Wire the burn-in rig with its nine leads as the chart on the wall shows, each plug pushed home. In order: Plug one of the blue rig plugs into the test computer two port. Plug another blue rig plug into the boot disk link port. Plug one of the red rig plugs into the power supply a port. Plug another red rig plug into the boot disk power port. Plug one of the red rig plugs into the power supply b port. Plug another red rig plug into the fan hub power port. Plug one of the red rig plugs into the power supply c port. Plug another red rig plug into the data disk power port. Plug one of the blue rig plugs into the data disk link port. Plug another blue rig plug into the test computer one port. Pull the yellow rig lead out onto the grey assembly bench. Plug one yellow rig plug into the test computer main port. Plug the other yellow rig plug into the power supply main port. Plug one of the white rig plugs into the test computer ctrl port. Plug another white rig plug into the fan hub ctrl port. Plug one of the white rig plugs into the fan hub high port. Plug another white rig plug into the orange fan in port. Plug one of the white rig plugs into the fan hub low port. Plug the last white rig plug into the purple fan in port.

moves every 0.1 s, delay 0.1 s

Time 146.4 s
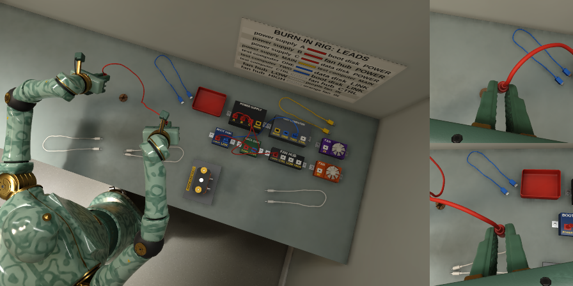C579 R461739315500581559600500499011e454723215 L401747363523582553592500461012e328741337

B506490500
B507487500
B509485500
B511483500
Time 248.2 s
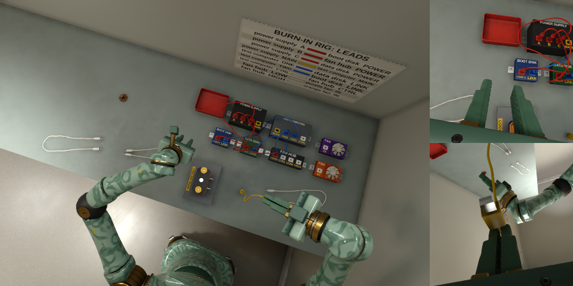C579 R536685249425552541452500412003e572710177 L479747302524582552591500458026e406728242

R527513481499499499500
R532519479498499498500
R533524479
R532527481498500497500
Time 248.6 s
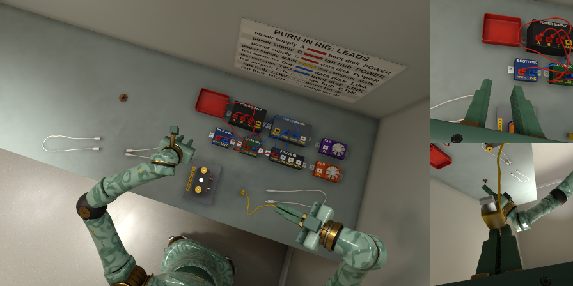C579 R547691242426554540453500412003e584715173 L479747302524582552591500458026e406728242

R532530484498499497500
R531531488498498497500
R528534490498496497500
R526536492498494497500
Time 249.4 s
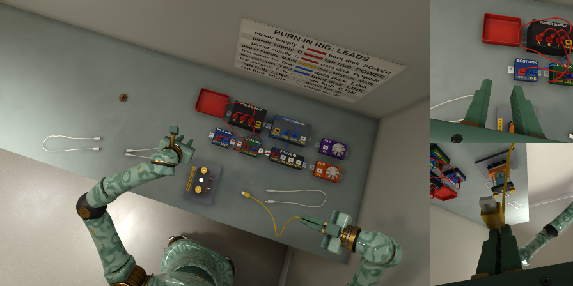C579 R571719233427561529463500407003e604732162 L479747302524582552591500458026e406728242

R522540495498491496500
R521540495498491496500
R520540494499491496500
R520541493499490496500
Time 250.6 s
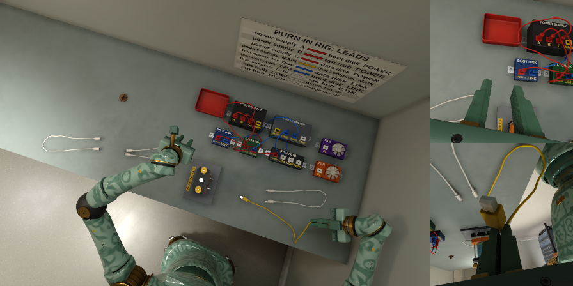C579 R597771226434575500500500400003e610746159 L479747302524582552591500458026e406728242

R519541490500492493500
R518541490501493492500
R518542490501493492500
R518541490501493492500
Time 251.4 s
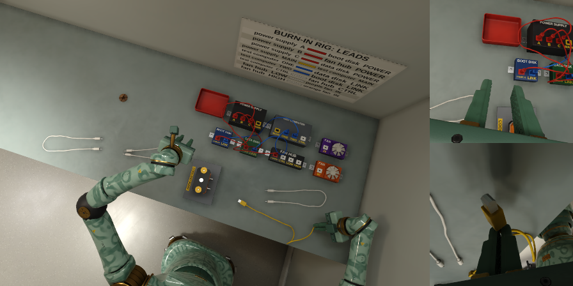C579 R611804219451587490520500402002e612756157 L479747302524582552591500458026e406728242

R506515496501497496500
R504510497
R502505498
R501502499500500499500
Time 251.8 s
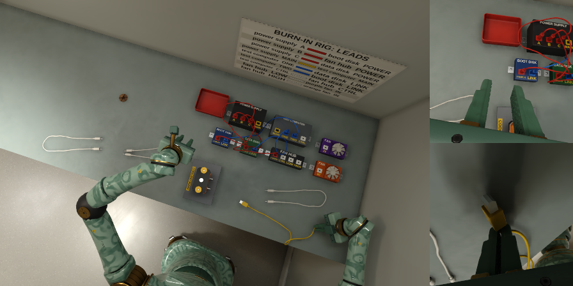C579 R614810218456589489523500403002e613758155 L479747302524582552591500458026e406728242

hold
hold
hold
hold
R499499499500500500527
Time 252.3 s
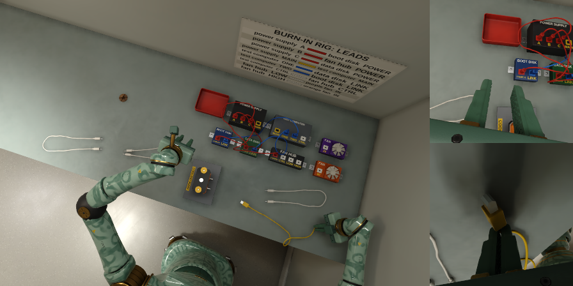C579 R614810218456589489524500403002e613759155 L479747302524582552591500458026e406728242

hold
hold
hold
hold
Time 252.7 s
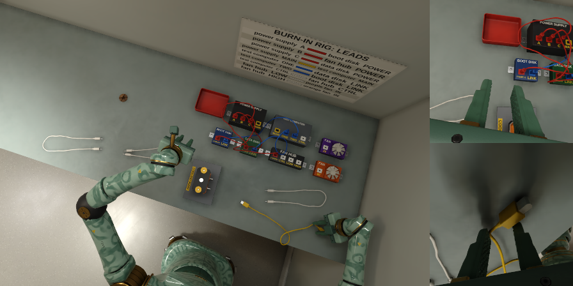C579 R614810218456589489524500403030e613759155 L479747302524582552591500458026e406728242

hold
R499484499
R499469499500500500507
R499462499
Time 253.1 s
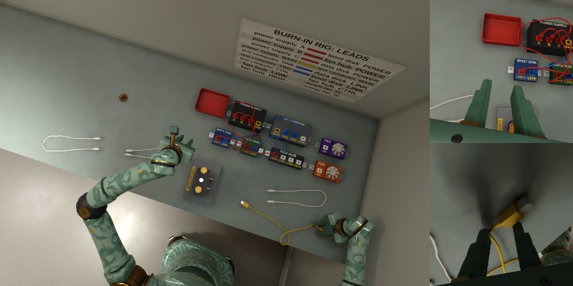C579 R614809218456589489524499403029e613758155 L479747302524582552591500458026e406728242

R499466499
R499478500
R500491500
hold
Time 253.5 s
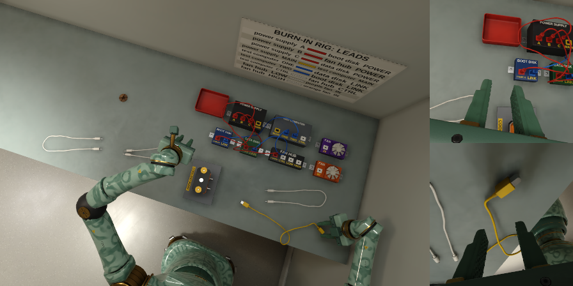C579 R614795217456589489523500403037e612751155 L479747302524582552591500458026e406728242

hold
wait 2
R499500500
R496503501500501500500
R491508504500502499500
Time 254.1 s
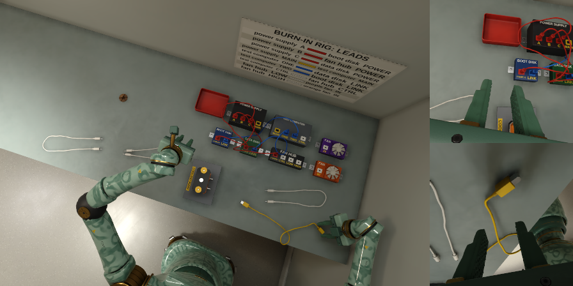C579 R614795218456589489523499403037e612751155 L479747302524582552591500458026e406728242

R485513508501503499500
R478517512501505499500
R471520514502508500500
R465520517503510501500
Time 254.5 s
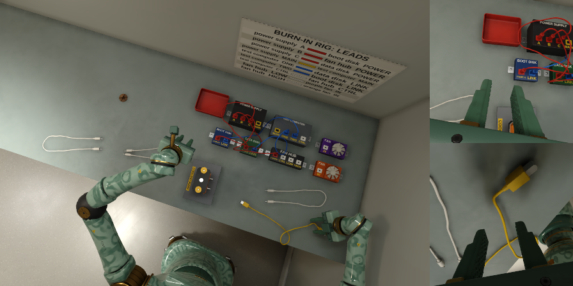C579 R606801222457590492518500402037e613754155 L479747302524582552591500458026e406728242

R458518519504513502500
R452514520505515505500
R448508519506517508500
R446500516507519511500
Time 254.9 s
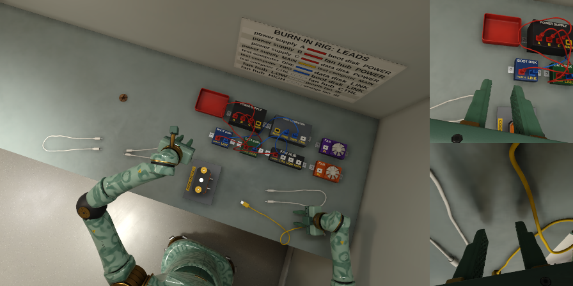C579 R586809230452587508496506400037e613766153 L479747302524582552591500458026e406728242

R446493513507520514500e501528488
R448486510505520517500
R452481507504519519500
R458478503503517519500
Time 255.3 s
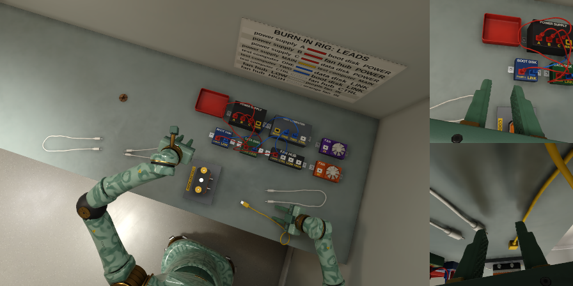C579 R567805235441576526470509405037e614774150 L479747302524582552591500458026e406728242

R465478500502514517500
R473480498501511515500
R481484498500507512500
R488489498500504508500
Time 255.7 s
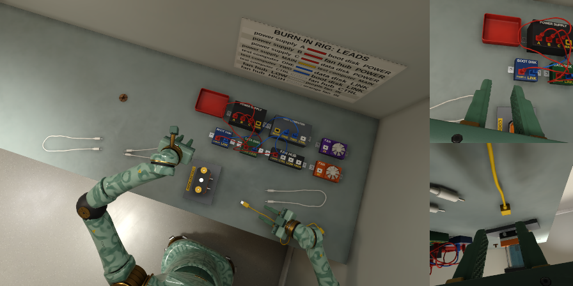C579 R554797234431561540452502413037e613780145 L479747302524582552591500458026e406728242

hold
hold
hold
R488494500501497501500
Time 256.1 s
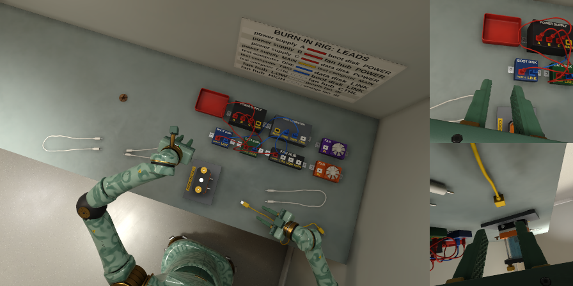C579 R552795234429557541450500414037e613781144 L479747302524582552591500458026e406728242

R475488500502493502500
R462482502501491503500
R460481504500492503500
R484489510500501500500
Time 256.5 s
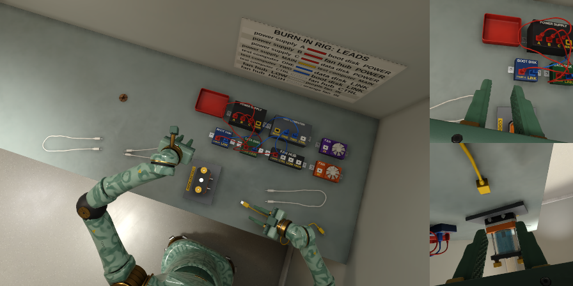C579 R538789235423554534459499409037e610781153 L479747302524582552591500458026e406728242

R512501513500510497500
R520514510500510497500
R511522504500505498500
R503517501
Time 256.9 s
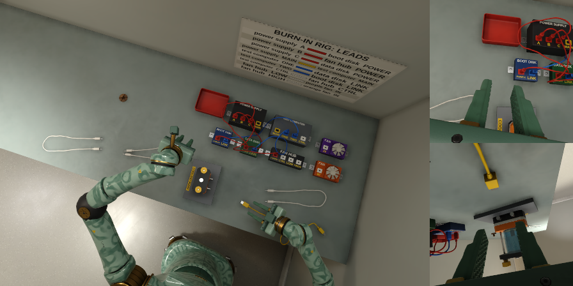C579 R542792239429557541450500413037e611781153 L479747302524582552591500458026e406728242

R501507500
hold
hold
R495508501
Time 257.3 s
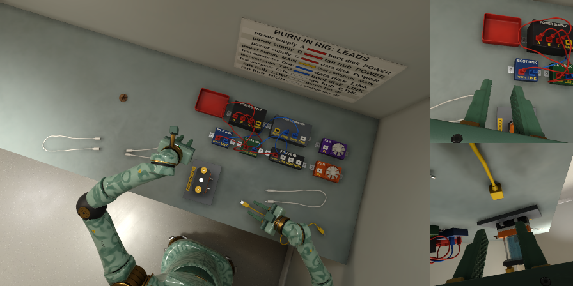C579 R543795239429557542449501414037e610783152 L479747302524582552591500458026e406728242

R490518503
R489525503
R491527503
R494525501
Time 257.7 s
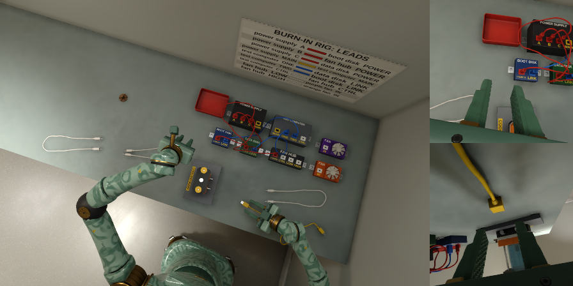C579 R540803241429557542449501414037e609786153 L479747302524582552591500458026e406728242

R496520500
R498514500
R499510500
R500505499
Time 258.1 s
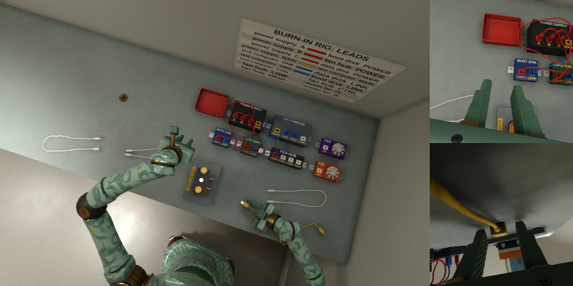C579 R538811241429557542449501414037e607790152 L479747302524582552591500458026e406728242

R500503499
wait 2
R500501500499500499500
R500499501499500499464
hold
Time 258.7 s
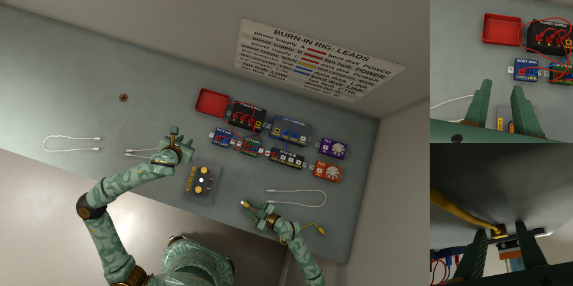C579 R538811241429557542449500414036e607790152 L479747302524582552591500458026e406728242

hold
hold
hold
hold
R500486500 L510497502503501497540
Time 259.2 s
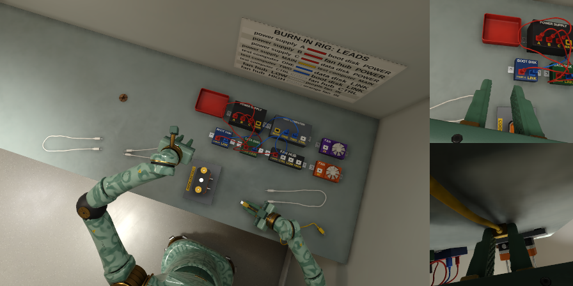C579 R538811242429557542449500414017e607790153 L479747302524582552591500458026e406728242

R501472501 L521494505507502494540
R503456501501500502500 L532489505510504491540
R504447502501500504500 L538486504512506490524
R505441502502499507500 L541483501513508489500
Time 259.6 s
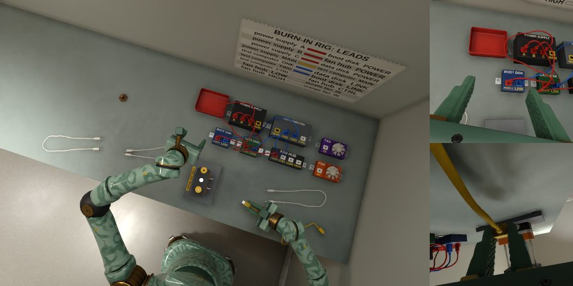C579 R539798242429556542449500414017e608786154 L489744304533574559589496455081e408729244

R506440503504498511500 L541482497513510488500
R508440503505498515500 L540482491512512488500
R509440503506498517500 L539482486511513489500
R510442503506499517500 L537484482510514491500e505505503
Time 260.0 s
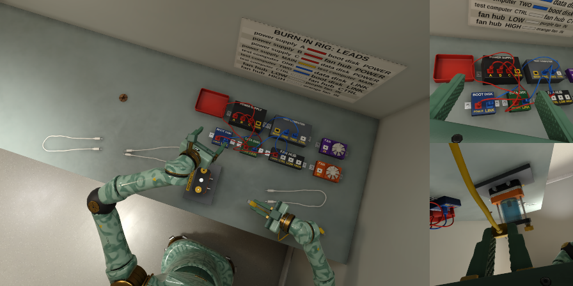C579 R542774243420542543452496413017e609780156 L505737302552556564580492441090e412732246

R510445502505499517500 L535486479509515492500
R510449502505499516500 L532487475509516492500
R510454502505498514500 L531490472508517493500
R509459501504499512500 L529494470507518495500
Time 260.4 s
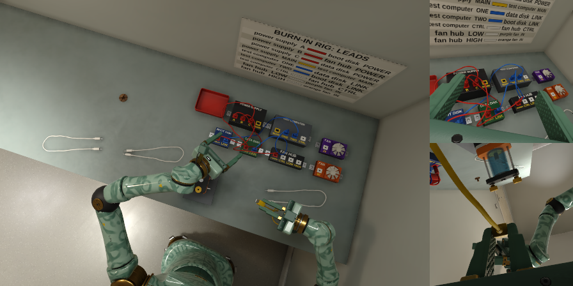C579 R546752244412519543455491411017e608779159 L520732293571541557565492424090e415735248

R509463500503499510500 L528496468507518496500
R508466500503499509500 L526499466507518497500
R508467500503499509500 L524502465506518499500
R508468500503500509500 L522507465505519501500e507507503
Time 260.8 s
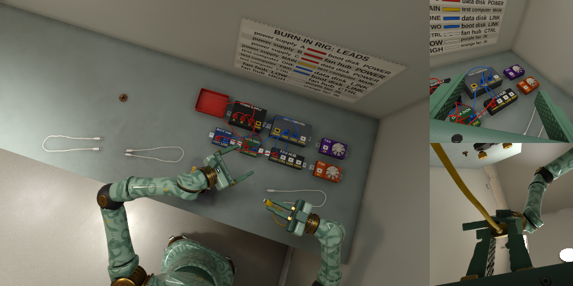C579 R550736244409504542458489410017e607777162 L531731280585533541543498410090e417739249

R508468500503500509500 L520509465505519502500e509507503
R508468499503499509500 L519513465505519503500e510507503
R508468498503499509500 L518516466505518504500
R508469498503499508500 L517521467505518506500
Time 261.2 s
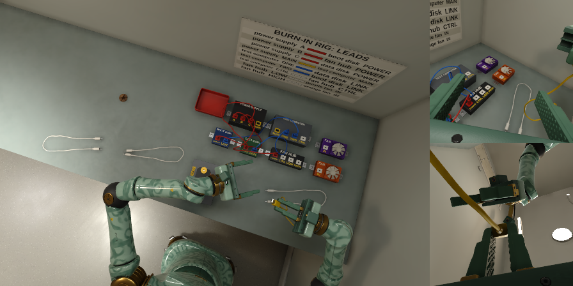C579 R554723244409491540461488409017e606775165 L540735266592534519518506402090e421742251

R509469498503500508500 L515523468505517507500
R508468498503500508500 L514526470505517508500
R508468498503499507500 L513528472505516510500
R509468498502499506500 L512532475504515512500
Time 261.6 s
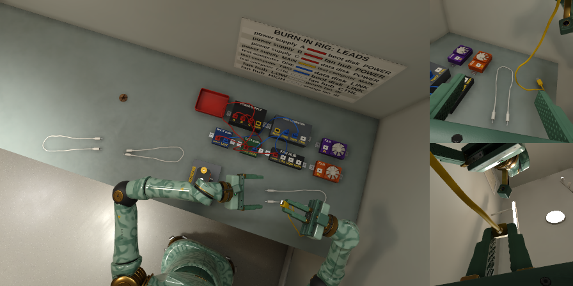C579 R557711243410480539463487408017e604772168 L547746253590543499493514401090e428745252

R509469497501500505500 L511534478504513513500
R507472497501500504500 L510537482504512514500
R506475497501500503500 L509539485504510516500
R505480497501500502500 L508540489504508517500
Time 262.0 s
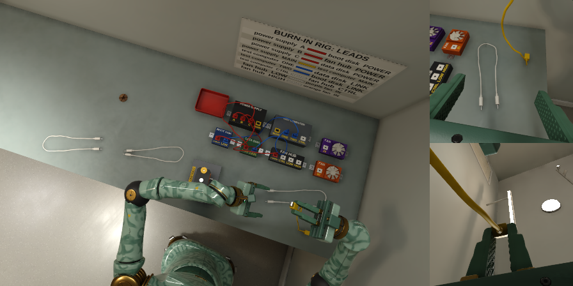C579 R561699243411473538465486407017e603766171 L551761245579560487472516406090e437748252

R505483497 L508540491504505518500
R504485497501500501500 L506540494503502519500
R503487498 L505538497502500519500e529491491
R503487498 L503536498500497519500
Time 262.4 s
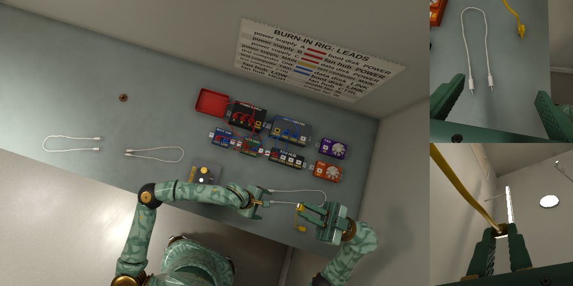C579 R563692242412471537465486407017e603761172 L555778242560579485462511408090e449747250

R503487498500500501500 L502532497499494518500
R503487498 L501525496499493514500
R503487498 L500517497499494510500
R502487498 L499509498499496505500
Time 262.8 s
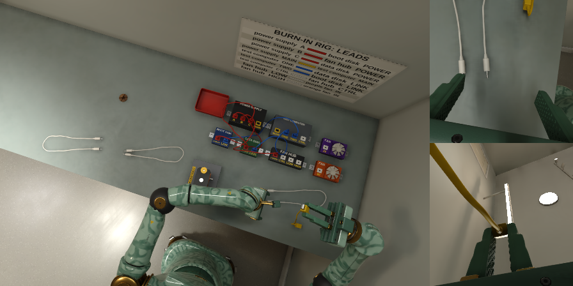C579 R564687241412470537466486407017e602757173 L556790241541590487467502406090e460745246

R502487497
R503488497
R503488497
R502490498
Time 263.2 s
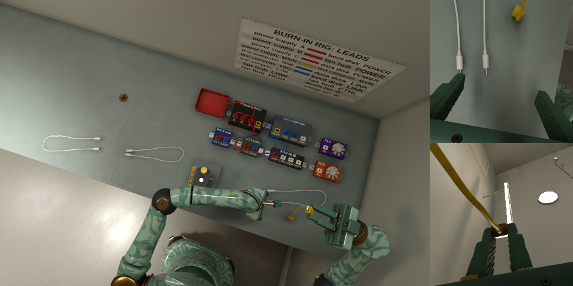C579 R566682241412471537466486407017e602753173 L555792241539591488470500405090e462745245

R501491498
hold
hold
hold
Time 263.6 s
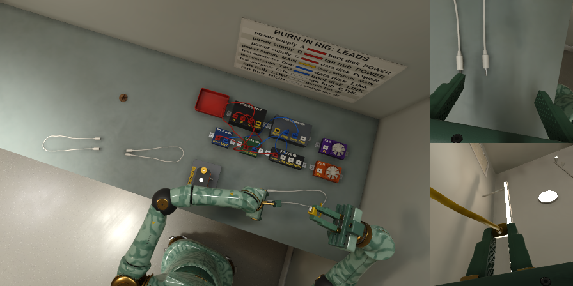C579 R566680240412471537465486407017e601750173 L556792241539591488470500405090e462745245

hold
hold
hold
hold
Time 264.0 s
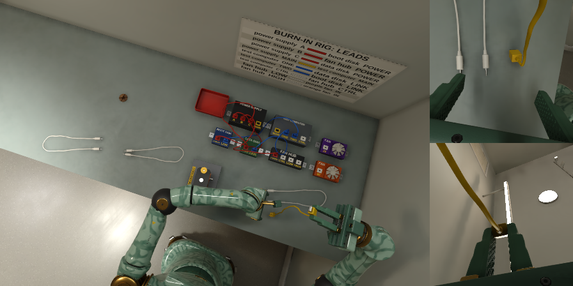C579 R566680240412471537466486407017e601750173 L556792241539591488470500405090e462745245

hold
hold
hold
hold
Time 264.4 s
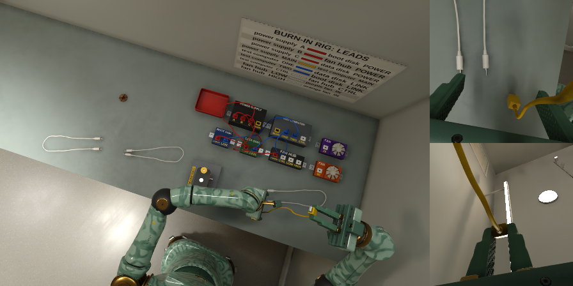C579 R566680240412471537466486407017e601750173 L556792241539591488470500405090e462745245

hold
hold
hold
hold
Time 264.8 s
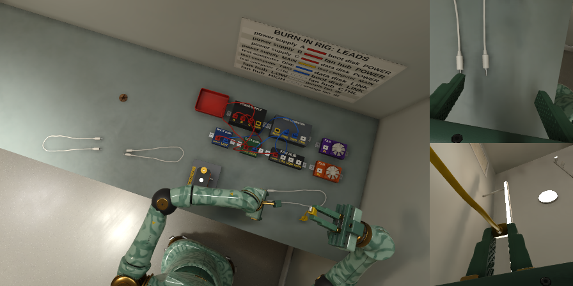C579 R566680240412471537466486407017e601750173 L556792241539591488470500405090e462745245

hold
hold
hold
hold
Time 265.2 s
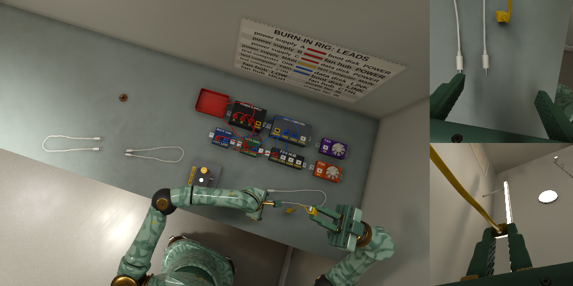C579 R566680240412471537466486407017e601750173 L556792241539591488470500405090e462745245

hold
hold
hold
hold
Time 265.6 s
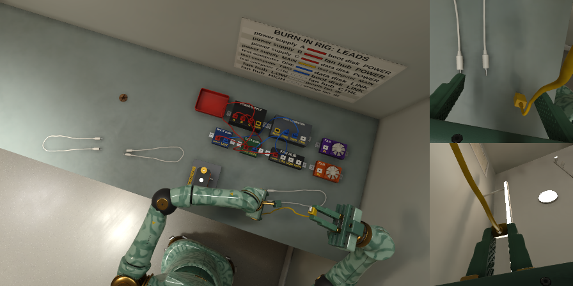C579 R566680240412471537466486407017e601750173 L556792241539591488470500405090e462745245

hold
hold
hold
hold
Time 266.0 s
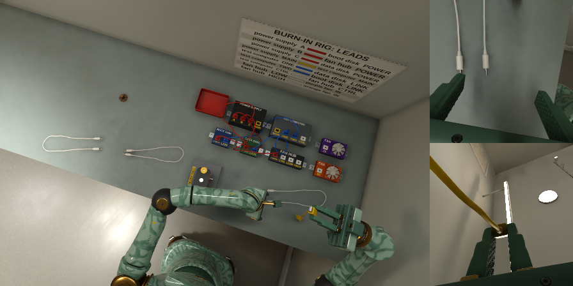C579 R566680240412471537466486407017e601750173 L556792241539591488470500405090e462745245

hold
hold
hold
hold
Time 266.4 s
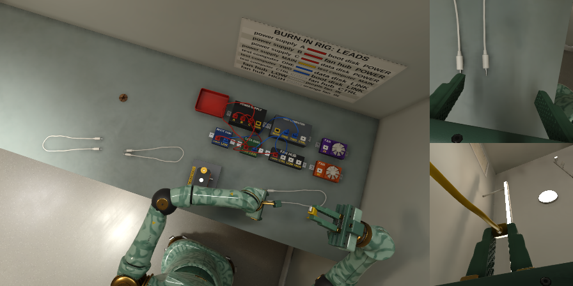C579 R566680240412471537466486407017e601750173 L556792241539591488470500405090e462745245

hold
hold
hold
hold
